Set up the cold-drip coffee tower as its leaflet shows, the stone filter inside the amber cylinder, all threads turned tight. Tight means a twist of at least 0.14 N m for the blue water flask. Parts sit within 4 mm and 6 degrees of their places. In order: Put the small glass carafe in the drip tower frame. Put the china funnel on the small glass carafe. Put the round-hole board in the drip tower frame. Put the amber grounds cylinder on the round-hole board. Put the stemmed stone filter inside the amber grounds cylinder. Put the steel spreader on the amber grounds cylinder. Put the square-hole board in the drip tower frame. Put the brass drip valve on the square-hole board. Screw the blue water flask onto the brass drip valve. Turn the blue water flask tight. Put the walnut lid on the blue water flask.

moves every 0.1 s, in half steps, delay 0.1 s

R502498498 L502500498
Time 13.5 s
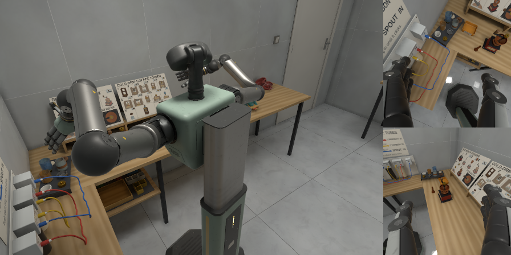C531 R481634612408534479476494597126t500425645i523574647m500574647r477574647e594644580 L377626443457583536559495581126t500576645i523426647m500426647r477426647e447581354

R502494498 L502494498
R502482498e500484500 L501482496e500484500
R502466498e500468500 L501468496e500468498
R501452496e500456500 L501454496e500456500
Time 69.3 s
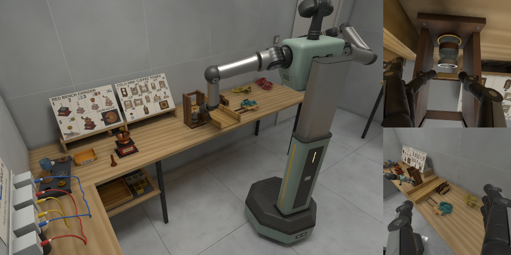C531 R713608737409534522521494598126t500425645i523574647m500574647r477574647e801618658 L508715661457559569416501446043t500531645i523414642m500471646r477410639e529610569

Li500489492r500491493
Li500492493r500494495
Li500495496
hold
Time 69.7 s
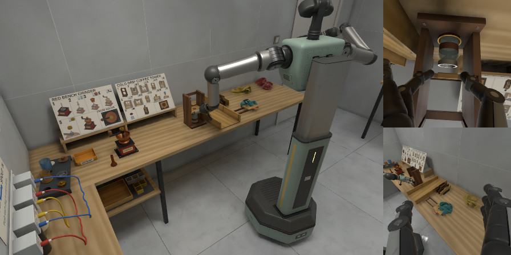C531 R713608737409534522521494598126t500425645i523574647m500574647r477574647e801618658 L508716661457559569416501446047t500533645i523400632m500468646r477399631e529610569

L507498489i500498498r500497497
L517498474
L525496460
L530494452
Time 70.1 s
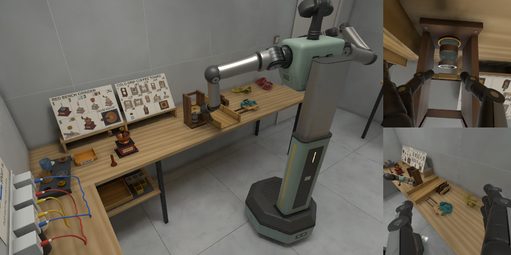C531 R713608737409534522521494598126t500425645i523574647m500574647r477574647e801618658 L510716657457559569416501446047t500533645i523398630m500468646r477400631e529610568

L534478451496500501500r500498498
L535450457490498503500t500493499i500501502m500510498r500499499
L527418474483496508500t500499500i500499500m500501500r500498498
L516394500475496511500t500496501m500503501r500497497
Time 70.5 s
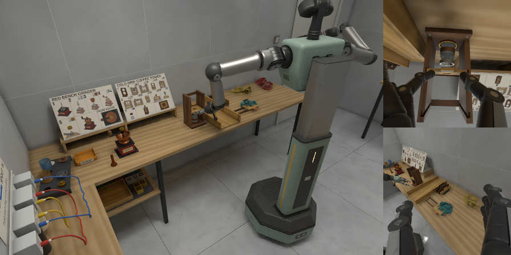C531 R713608737409534522521494598126t500425645i523574647m500574647r477574647e801618658 L517708648455562565416496445041t500531644i523398629m500472645r477401632e530604561

L507380511477496511500t500496501m500502502
L499372508483498508500m500504501e527446440
L494374501t500495500m500505500e532456437
L489372493t500495500i500499499m500506500e536464437
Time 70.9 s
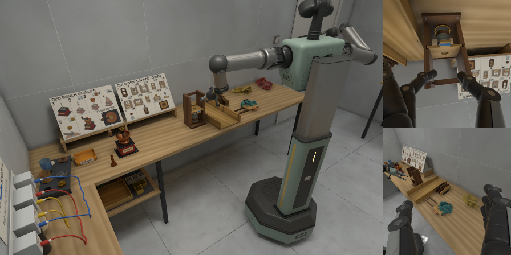C531 R713608737409534522521494598126t500425645i523574647m500574647r477574647e801618658 L518683649449567555418483445035t500528645i523398630m500475647r477401632e534590549

L490376487504500498500t500495500m500506500
L493376489510500497500t500495500m500506500
L495382489515502494500t500495500
L499392490521504489500t500494498i500499499m500509497r500497498
